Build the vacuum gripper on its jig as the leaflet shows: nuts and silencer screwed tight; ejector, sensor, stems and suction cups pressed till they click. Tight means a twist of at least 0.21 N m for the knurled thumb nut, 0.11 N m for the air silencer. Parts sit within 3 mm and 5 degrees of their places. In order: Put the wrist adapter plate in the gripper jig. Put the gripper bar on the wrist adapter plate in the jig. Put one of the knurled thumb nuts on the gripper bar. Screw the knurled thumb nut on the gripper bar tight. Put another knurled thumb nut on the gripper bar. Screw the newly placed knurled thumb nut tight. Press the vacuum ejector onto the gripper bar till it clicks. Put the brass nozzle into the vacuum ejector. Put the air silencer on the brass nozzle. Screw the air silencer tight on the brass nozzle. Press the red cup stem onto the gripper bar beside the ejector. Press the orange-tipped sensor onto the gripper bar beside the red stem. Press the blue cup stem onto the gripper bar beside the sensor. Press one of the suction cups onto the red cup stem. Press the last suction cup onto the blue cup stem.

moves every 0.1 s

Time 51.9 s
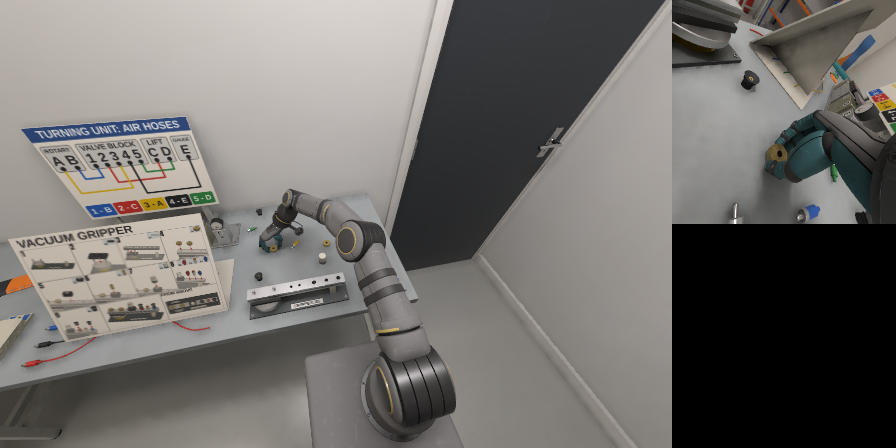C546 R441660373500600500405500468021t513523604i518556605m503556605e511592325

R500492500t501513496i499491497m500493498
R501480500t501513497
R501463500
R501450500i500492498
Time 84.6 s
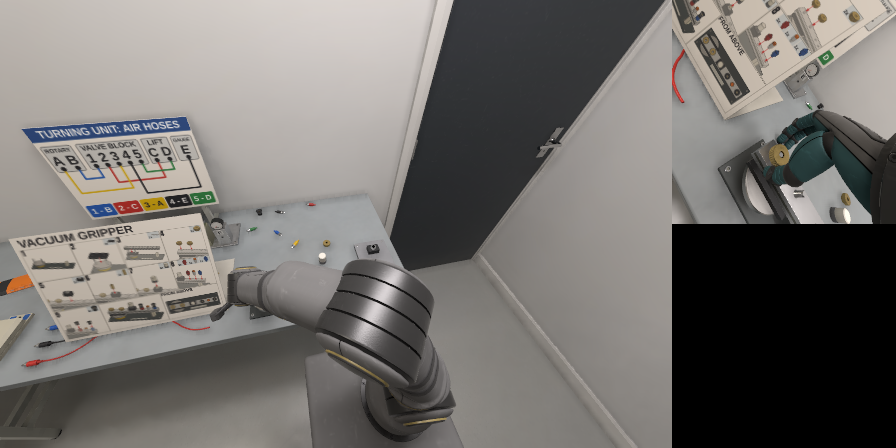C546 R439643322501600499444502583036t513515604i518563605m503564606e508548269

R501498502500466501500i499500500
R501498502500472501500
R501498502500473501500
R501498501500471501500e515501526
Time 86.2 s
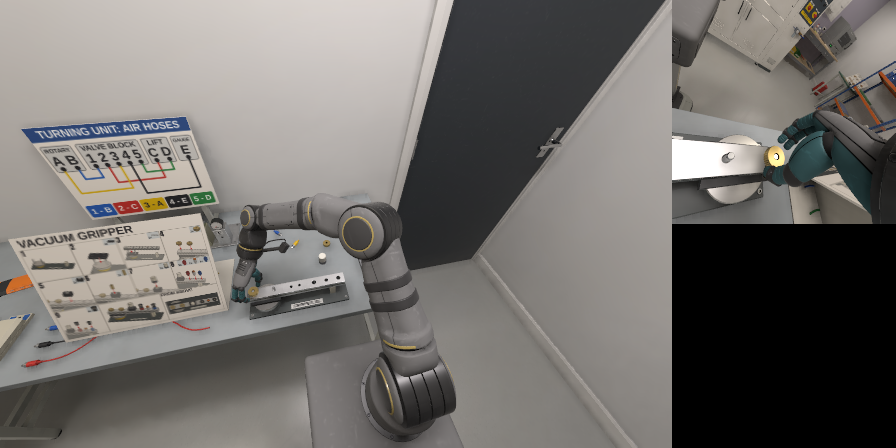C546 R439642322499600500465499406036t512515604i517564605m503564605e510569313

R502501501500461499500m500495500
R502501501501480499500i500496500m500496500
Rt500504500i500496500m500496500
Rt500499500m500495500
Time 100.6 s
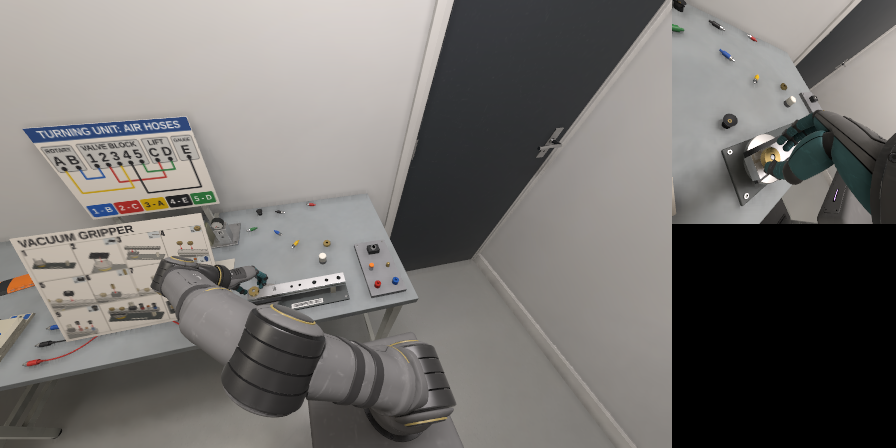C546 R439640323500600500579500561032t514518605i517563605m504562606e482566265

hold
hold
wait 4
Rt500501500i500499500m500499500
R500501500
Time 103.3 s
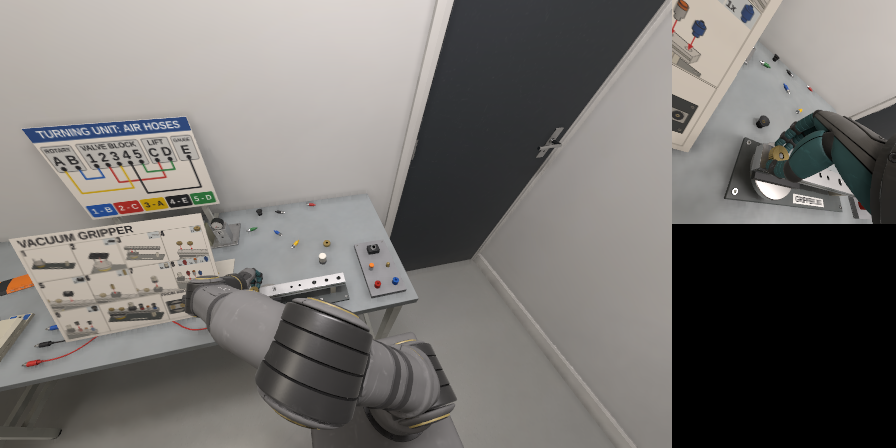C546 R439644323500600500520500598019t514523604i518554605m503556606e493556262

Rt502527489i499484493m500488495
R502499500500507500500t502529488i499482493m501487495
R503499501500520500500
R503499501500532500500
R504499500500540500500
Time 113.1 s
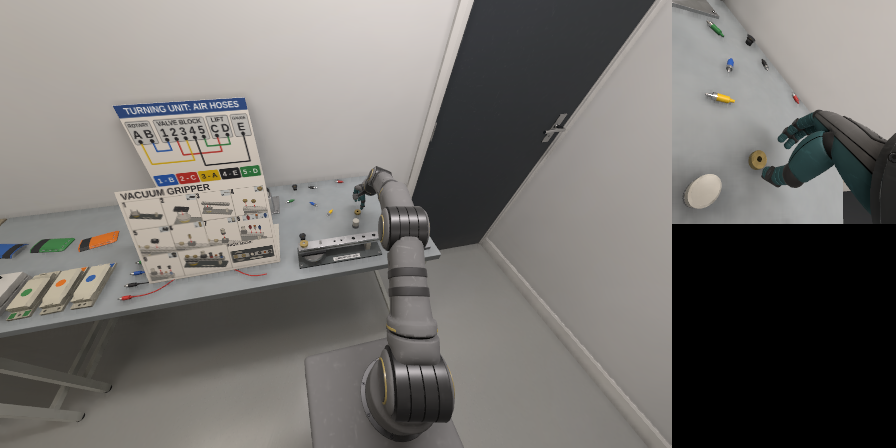C546 R521650422500600500470500595039t513514604i518565605m503565605e531580323

hold
R500503500
hold
hold
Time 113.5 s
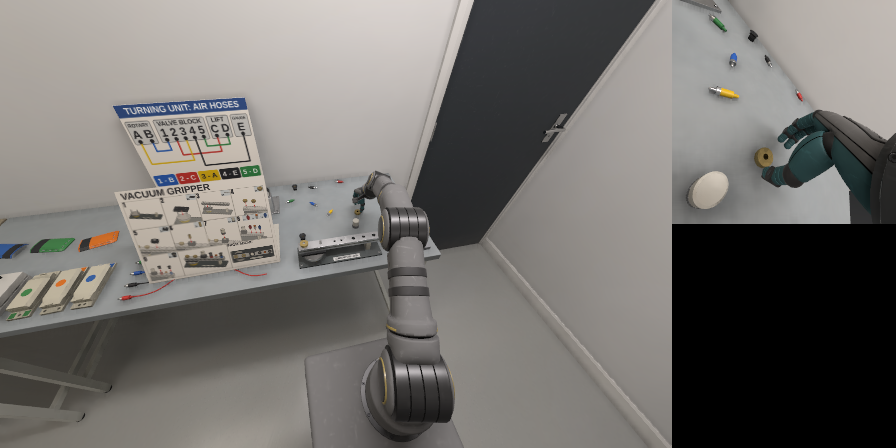C546 R521652422500600500470500595039t513514604i518565605m503565605e531581324

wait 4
R500499499
hold
hold
hold
R498508501
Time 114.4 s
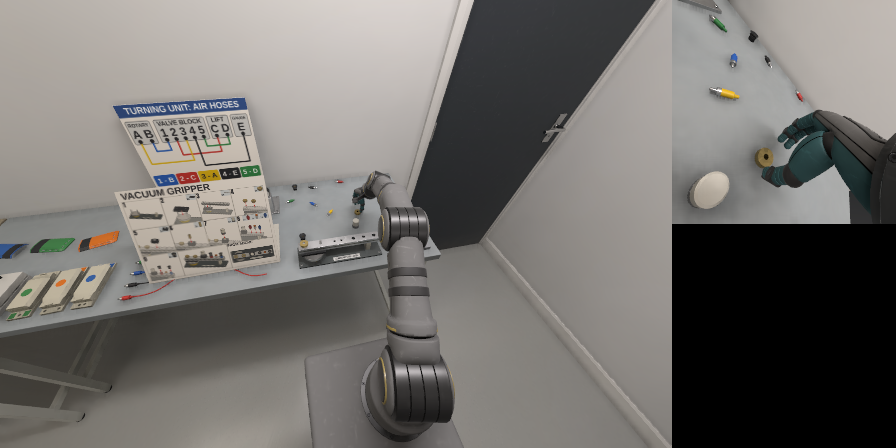C546 R521652422500600500470500595039t513514604i518565605m503565605e531580324

R497515502
R497521503
R498521502t500503500i500497500m500497500
R499515501t500506500i500495500m500495500
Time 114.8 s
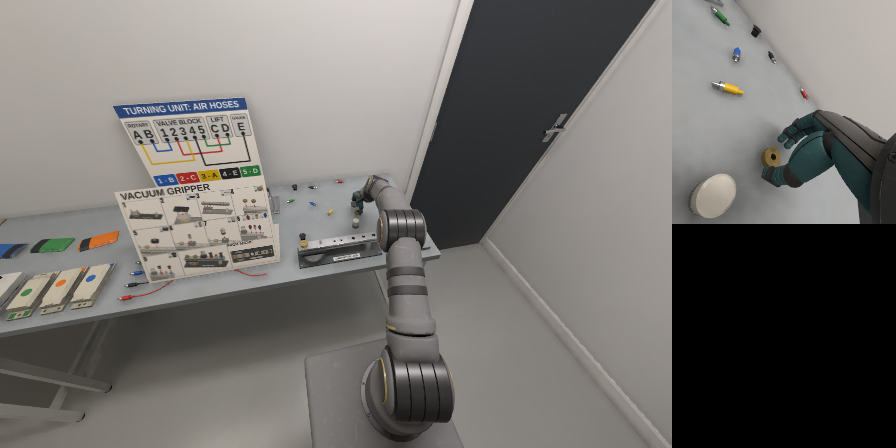C546 R520658423500600500470500595037t513514604i518565605m503565605e531584325

R500509500i500495500m500495500
R500503500501500500500t500504500i500495500m500495500
Rt500504500i500495500m500495500
Ri500495500m500495500
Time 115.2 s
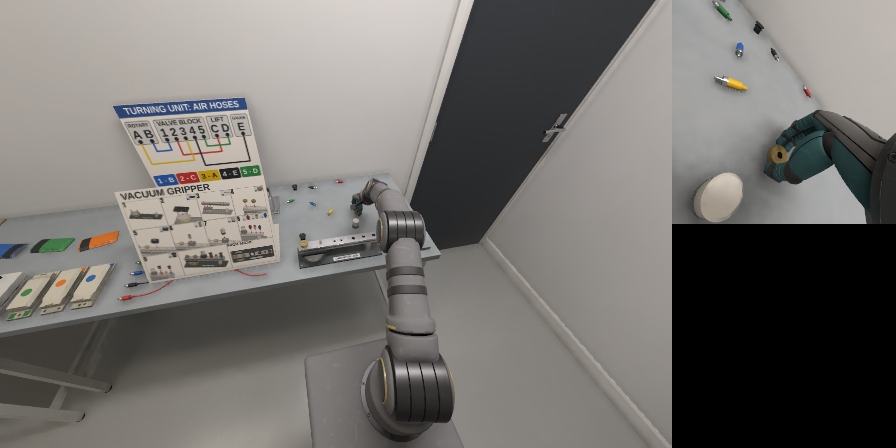C546 R520660423500600500470500595025t513520604i518558605m503558605e531585326

Rt499504500i500494500m500495500
Rt500502499i500498499m500499499
Rt500507498i500496498m500498498
Rt501513497i500494498m500497499
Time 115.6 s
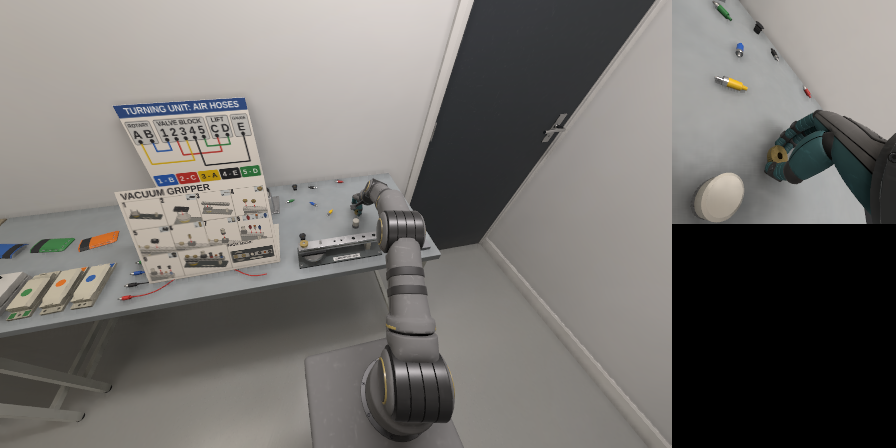C546 R520660423500600500470500595023t513521604i518556605m503556605e531584326

Rt501514497i500492498m500496499
hold
Ri499491498m500494498
R501493500
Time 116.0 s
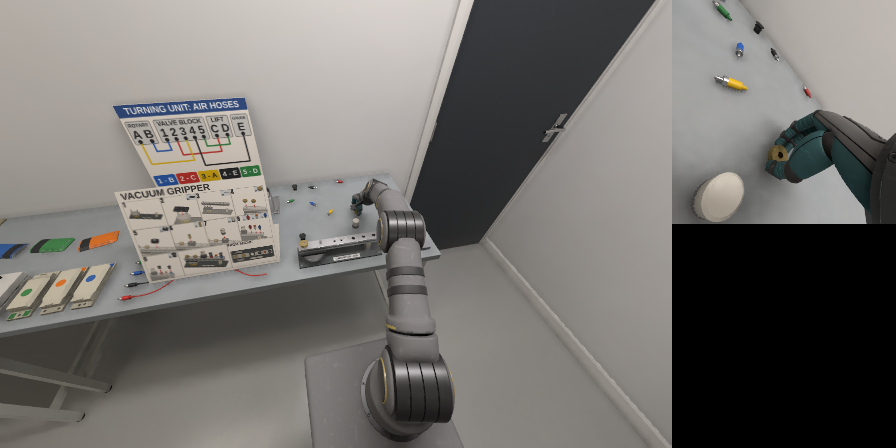C546 R520660423500600500470500595021t513522604i518555605m503556605e531584326

R501480500
R501464500500499500500
R500450500
R498444498500496500500
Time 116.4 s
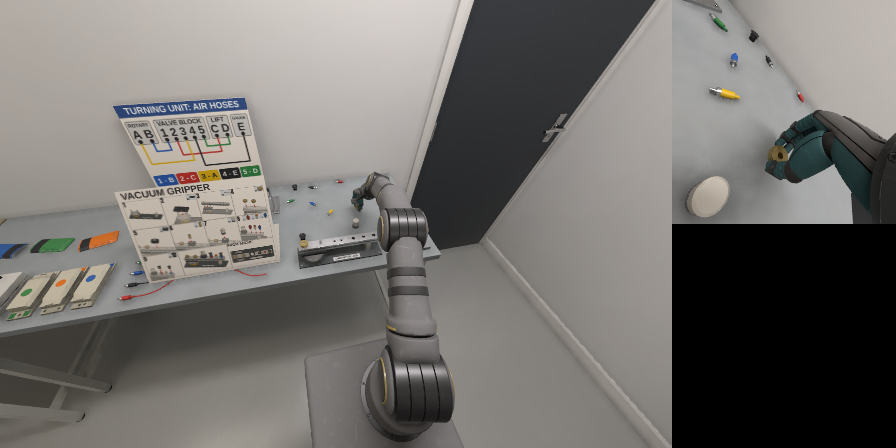C546 R520651423500600500469499595021t513522604i518555605m503556605e531581324

R495443494500492500500
R492452489500486500500
R488466485500481500500
R486481482499478500500
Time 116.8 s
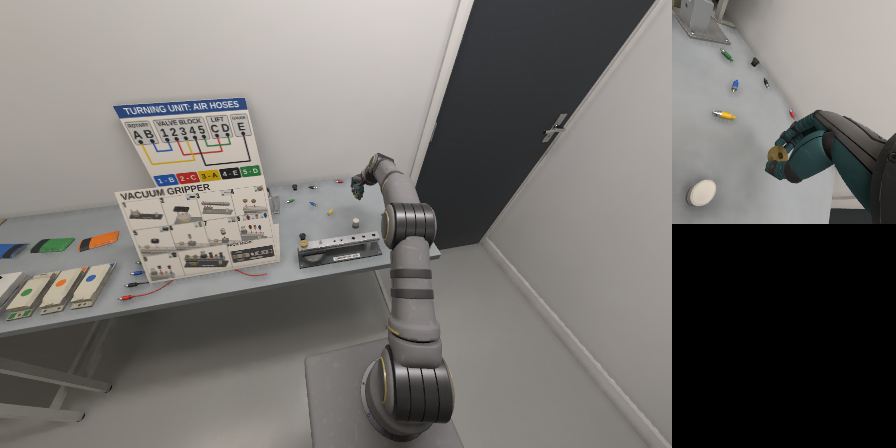C546 R518635420500600501458499591021t513522604i518555605m503556605e532574320

R484491481499476500500
R485497481499476500500
R484499481500475500500
R484499481500475500500
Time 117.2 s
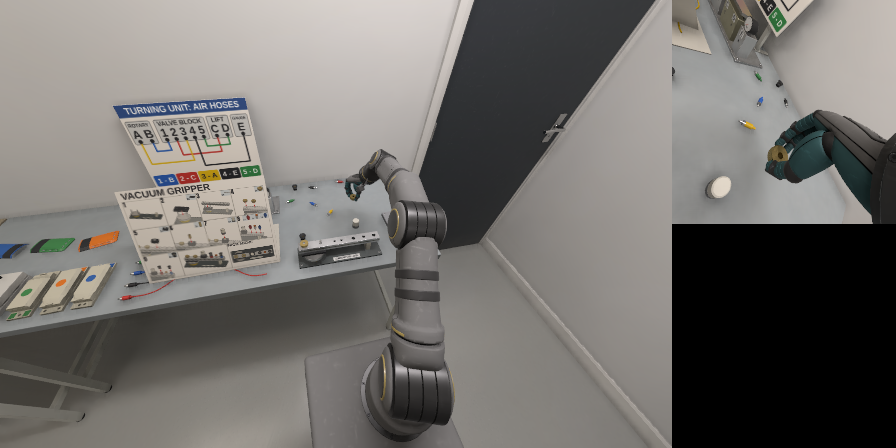C546 R513633414500600500435500576021t513522604i518555605m503556605e535573319

R484499480500475500500
R484499480499476500500
R484500480499476501500
R484500480499476501500
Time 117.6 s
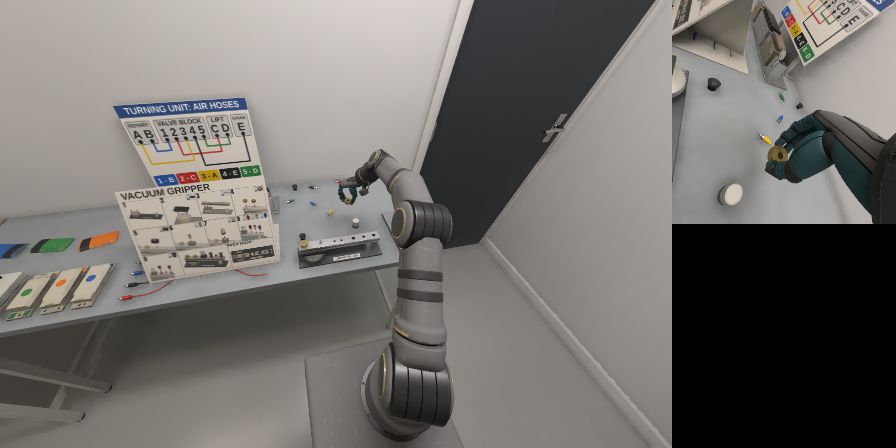C546 R507633408500600500417500555021t513522604i518555605m503556605e536572319

R485500480500475501500
R485499480500475500500
R485499480500475500500
R485499480499476500500e494504503
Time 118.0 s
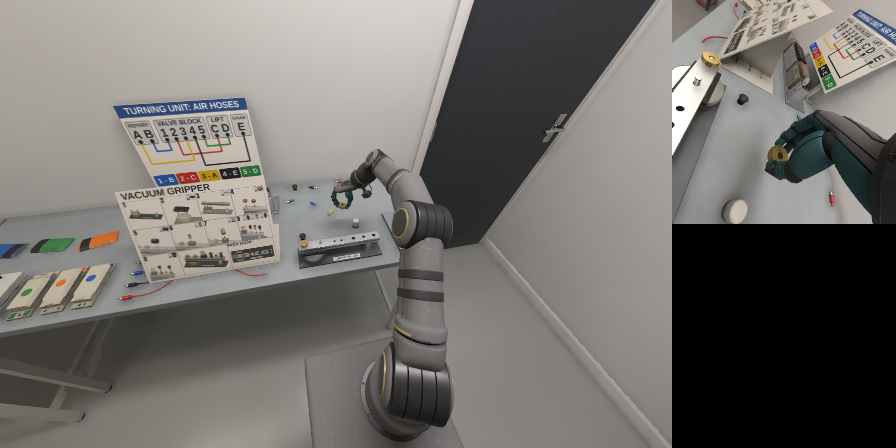C546 R502633401500600500405500530021t513522604i518555605m503556605e537573319

R485500480499476500500
R486500479499476500500
R487500478500475500500
R488499478500475500500
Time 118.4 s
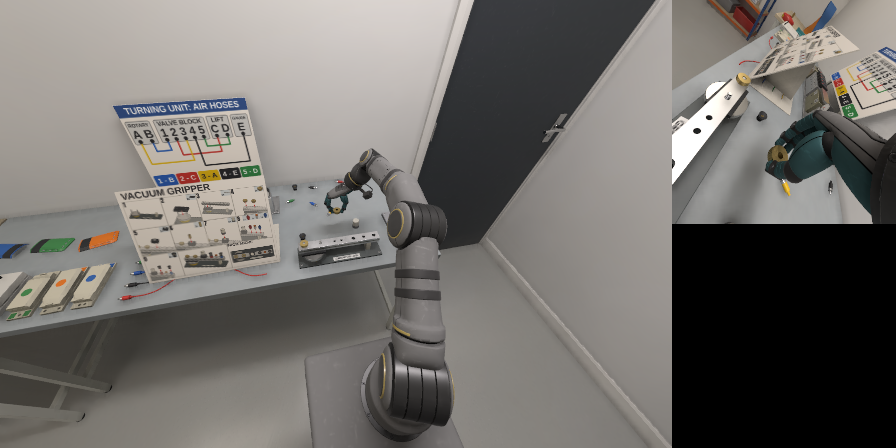C546 R498633394500600500400500503021t513522604i518555605m503556605e535574320

R489499478500475500500
R489499478499475500500
R489499477499476500500
R489500477499476500500
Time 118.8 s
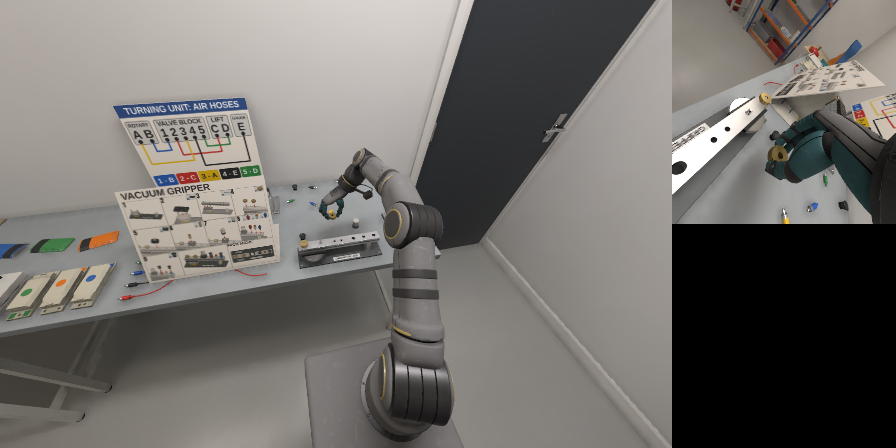C546 R494633387500600500403500475021t513522604i518555605m503556605e533575321

R490500477500476500500
R490500477500475500500
R490500477500475500500
R489499476499475500500
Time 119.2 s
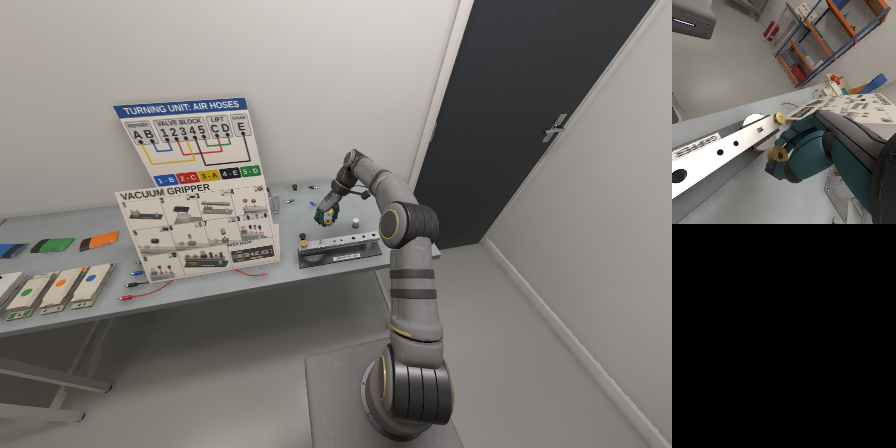C546 R490633380500600500414500450021t513522604i518555605m503556605e531575321

R490499476499476500500
R490500477499476500500
R490502477500475500500
R491507480500478500500
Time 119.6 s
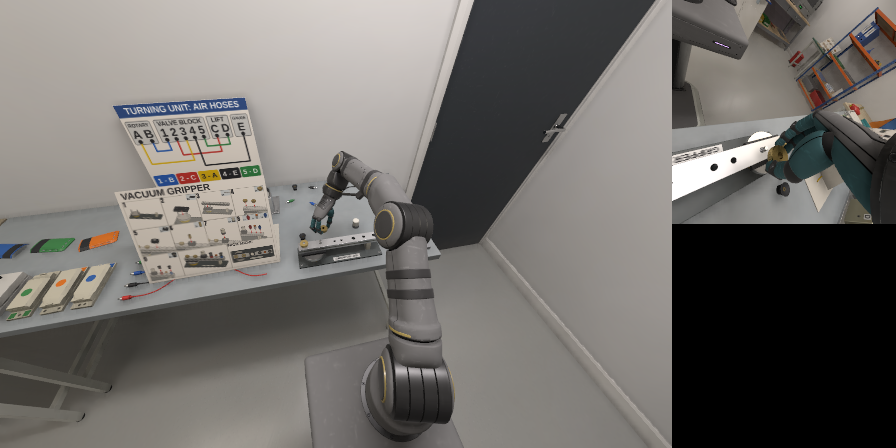C546 R487633372500600500431500428021t513522604i518555605m503556605e529575320

R493514485500484500500
R496515491500491500500
R498511496
hold
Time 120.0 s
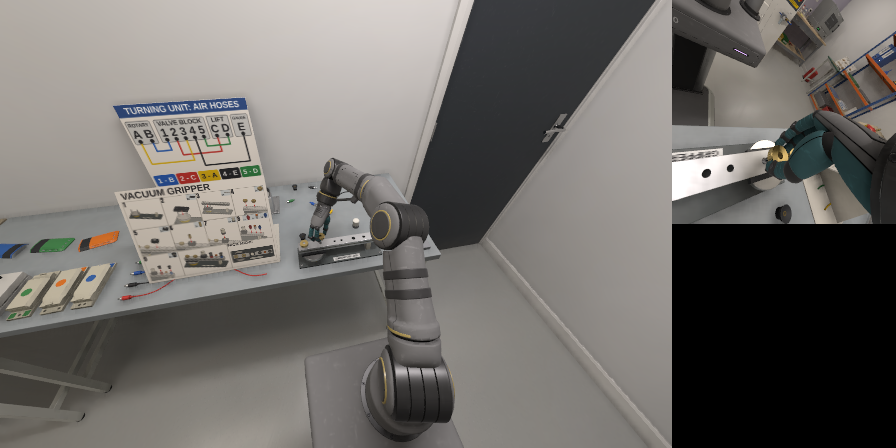C546 R485638368500600500442500419021t513522604i518555605m503556605e527575321

R501501500500499500500
R501500500
hold
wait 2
R500501500
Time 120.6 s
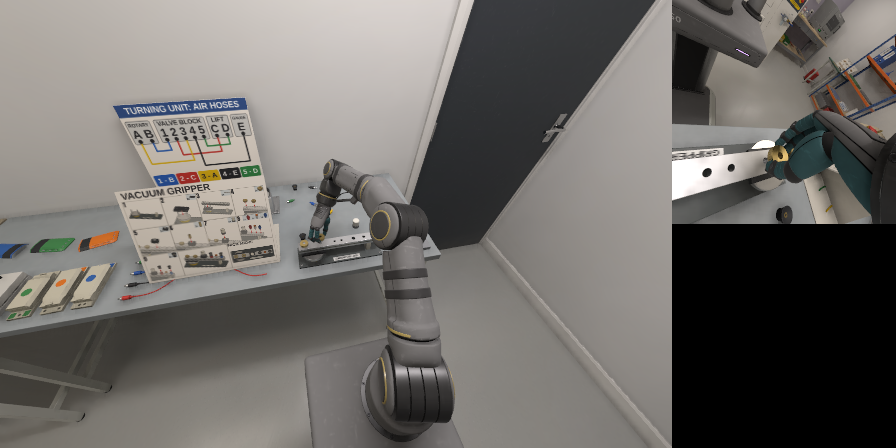C546 R485638368500600500442500418021t513522604i518555605m503556605e527575321

R500503499
R500504499
R500503499
R500502500
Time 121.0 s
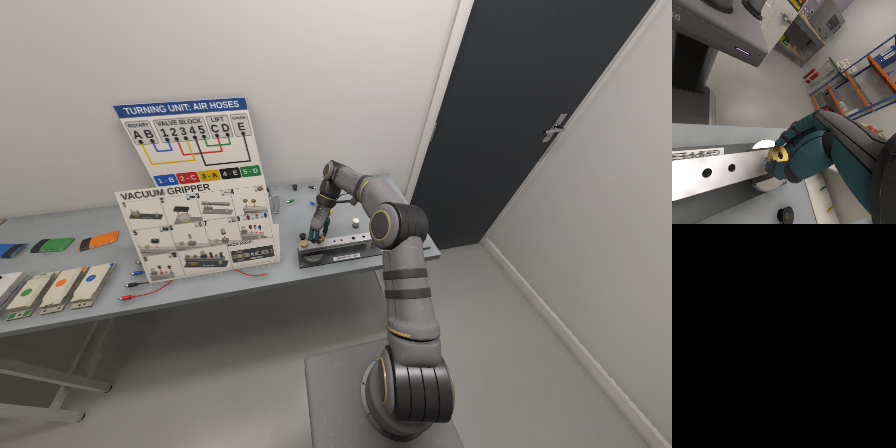C546 R485639368500600500442500418021t513522604i518555605m503556605e527575321

R500502500
R500502500
R501502500
R501502500
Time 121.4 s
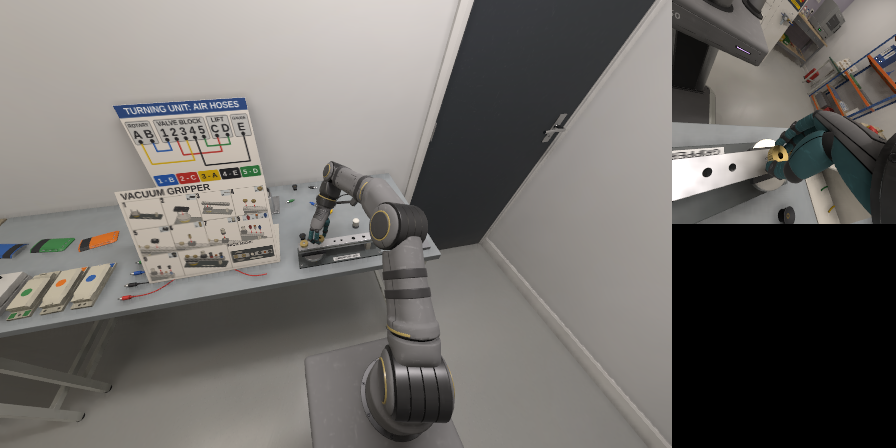C546 R485640368500600500442500418021t513522604i518555605m503556605e527576321

R501502500
R500501500
hold
hold
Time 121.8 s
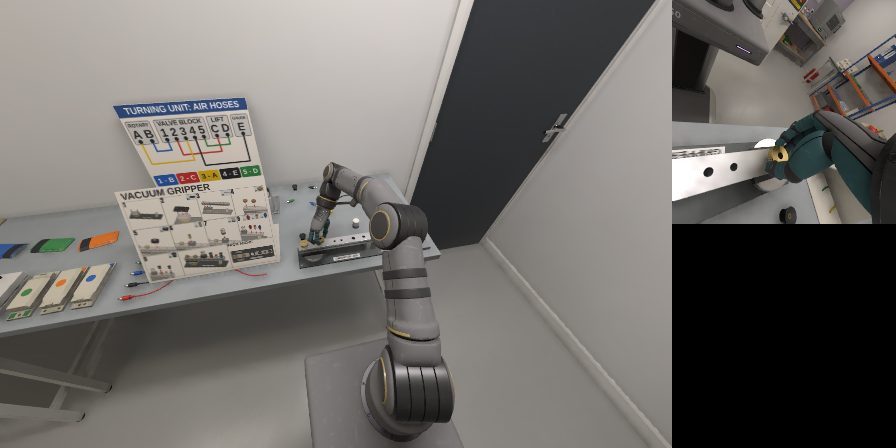C546 R485641368500600500442500418021t513522604i518555605m503556605e527576321

hold
R500501500
R501503500
R501505500
R501505500
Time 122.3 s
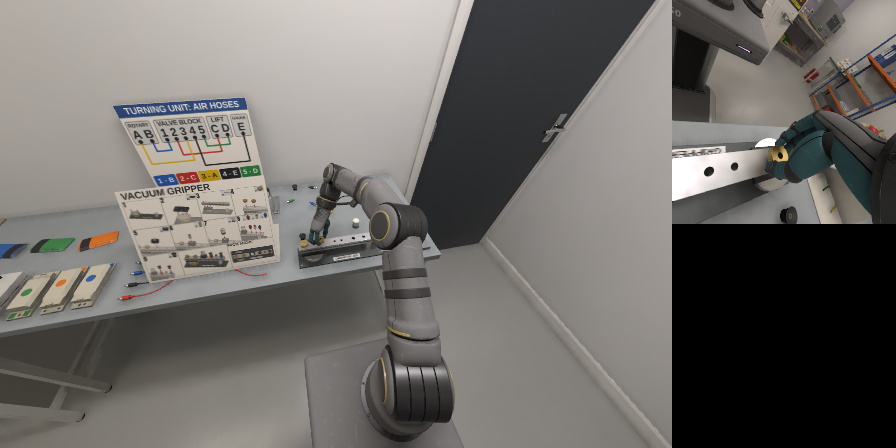C546 R485642368500600500442500418021t513522604i518555605m503556605e527576321

hold
R500501500
hold
hold
R500501500499508500500
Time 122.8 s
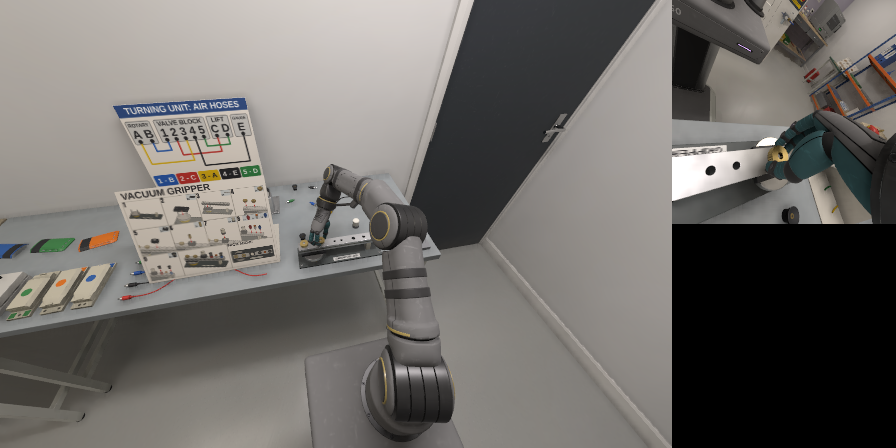C546 R485642368500600500442500418021t513522604i518555605m503555605e527576322

R500501499499518500500t501514496m501496499
R499500499500535500500
R498500499500550500500
R498500499500560500500
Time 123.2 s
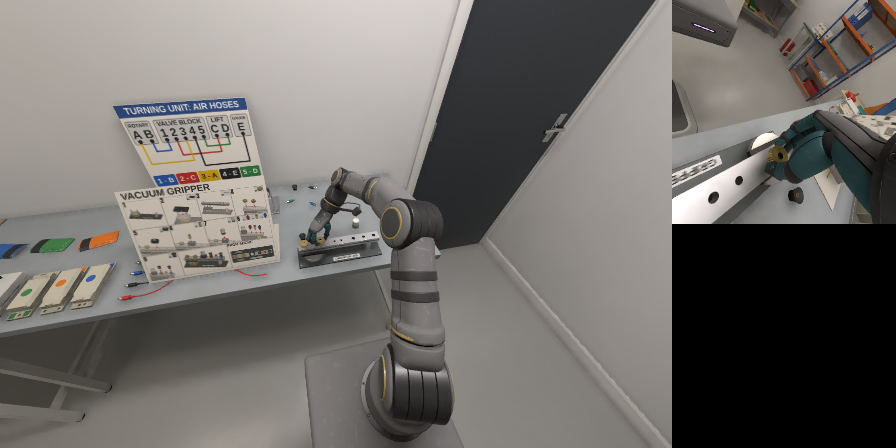C546 R484642368500600500415500447021t513521604i518554605m504555605e531570318

R498500499500565500500
R498500500500566500500
R498500500500567500500
R498500501500567500500
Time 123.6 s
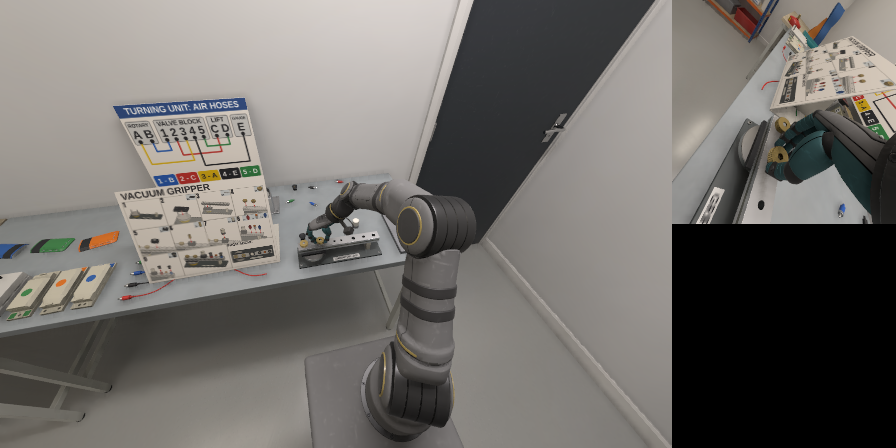C546 R484642368500600499402500518021t512521604i518553605m504555605e533558305

R498500501500565500500
R499500501500559500500
R499501501501552500500
R499501501501547500500
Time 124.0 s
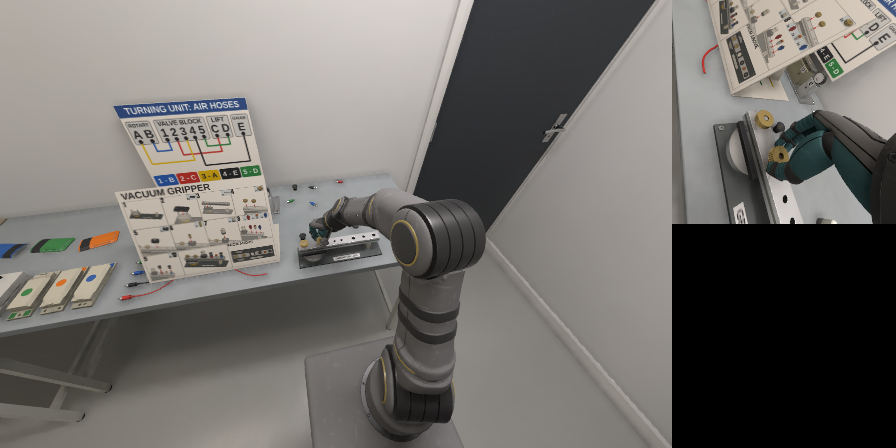C546 R484643368500600499433501575021t511522604i518554605m504556605e528550293

R499500501501542500500t504514497i499493498
R499500501501538500500
R499500501500536500500e461501481
R499500501500537500500
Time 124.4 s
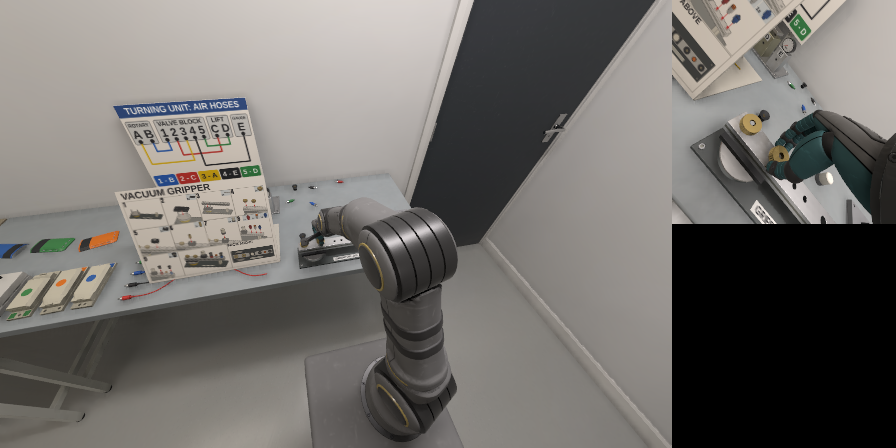C546 R483643368499600499471501596021t512522604i517555605m504556605e517549286

R499501501500542500500e453509481
R499500502501547499500
R500500503501554498500
R500499503501560497500
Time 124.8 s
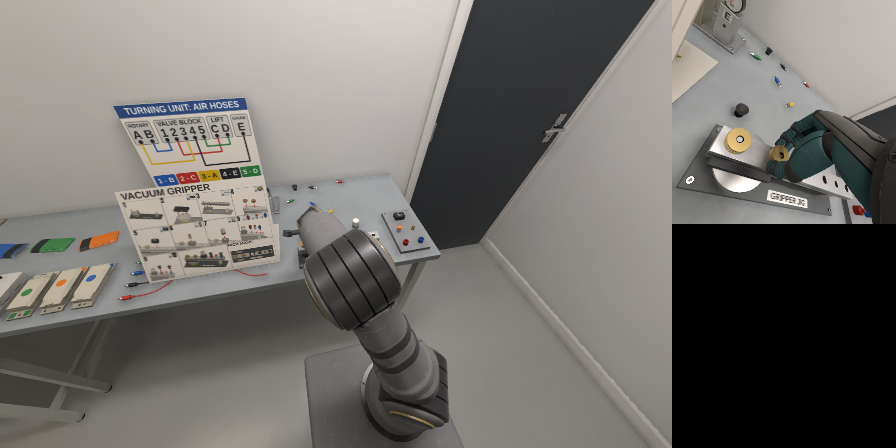C546 R484643369498600499524502597021t513523604i517555605m504557605e502552280

R501499503501564497500
R501499502501566498500
R501499502501566498500
R501500501500566499500
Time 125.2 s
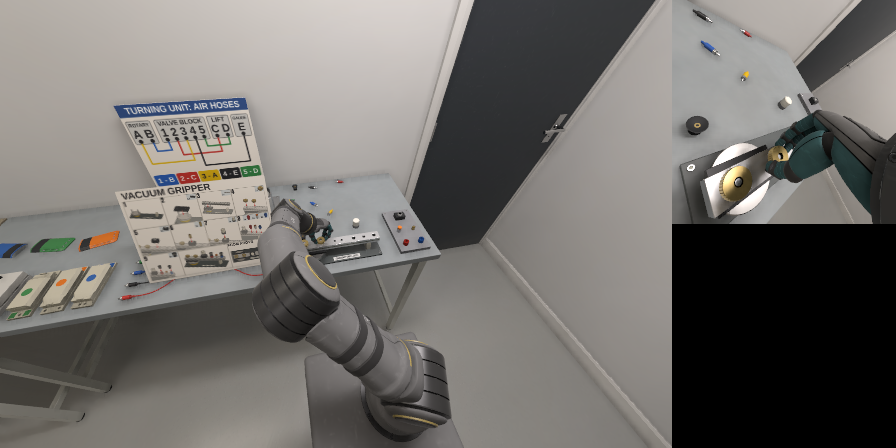C546 R484642370499600500583501556021t513522605i517554605m504556605e485564281

R502500501500566499500
R502500500500566499500
R501500500499552499500t504514496
R501500499499531499500
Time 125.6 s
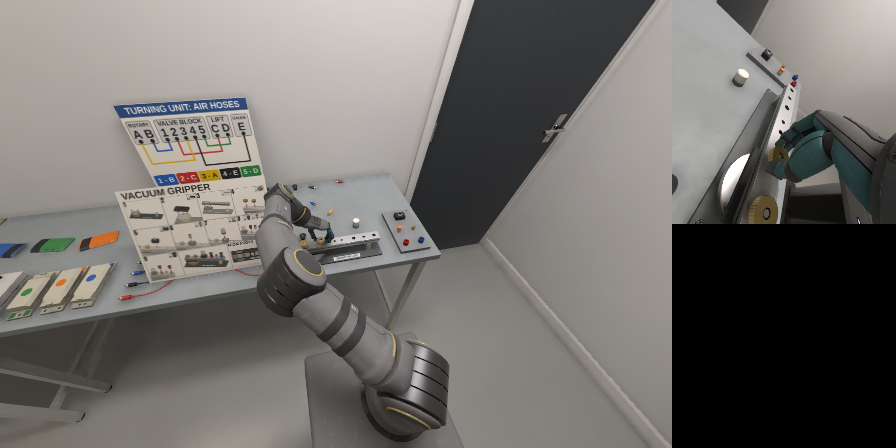C546 R485643370500600501600501492021t513522604i517555605m504556606e480578294

hold
R500500500499504499500
hold
hold
